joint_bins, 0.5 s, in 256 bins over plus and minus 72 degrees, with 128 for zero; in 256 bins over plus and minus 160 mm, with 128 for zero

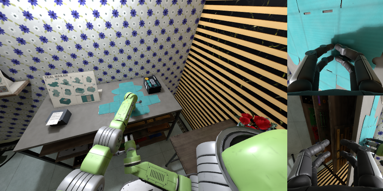R joints -56 -42 45 96 -12 -87 84, 394 0 806, 71 0 -71, 71 0 71, 27, tips 18 -22 146, 18 22 147, -18 22 147, -18 -22 147. L joints -28 32 37 18 10 -77 51, 685 -68 817, 42 -1 -91, -91 2 -42, 1, tips 19 6 145, 18 -11 146, -18 -11 147, -18 8 145. Torso joints 678. Base. Camera 111 -23 1529, 69 -20 -70, -28 -96 0

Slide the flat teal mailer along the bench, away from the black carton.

128 128 128 128 128 128 128 55 128 128 128 128 128 128 128 128 128 128 128 128 125 106 152 133 137 112 135 31 128 132 129 128 128 128 128 128 128 128 131 129 128 128 128 128
